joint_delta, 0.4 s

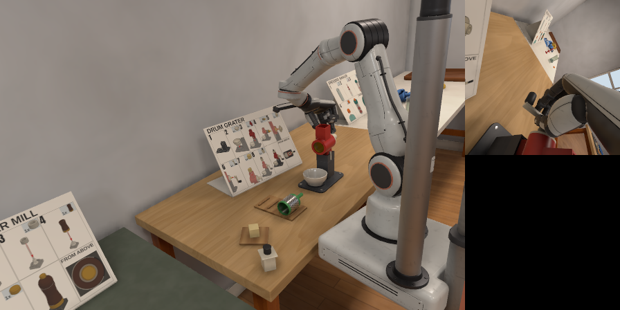R joints 13 17 105 -77 80 59, 523 -291 982, -35 -20 -92, 25 -96 12, 3, tips 21 54 176, 33 78 179, 8 78 178, -14 61 79, -31 60 72. Torso joints 478. Base. Camera -345 794 1480, 77 -52 -37, -59 -80 -11

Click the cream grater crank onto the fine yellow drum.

R510505494504494493497t506543480i494472488m499476487r500500500l501500500 B500501501
